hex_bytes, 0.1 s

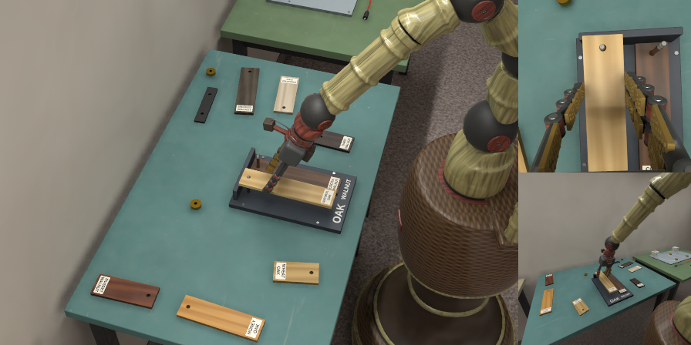R 20 1396 1185, -37 93 8, 30 4 95, 56. Base. Camera 1487, -1 76 65, 100 1 0

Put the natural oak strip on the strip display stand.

7E9801839800800800A5A800800800
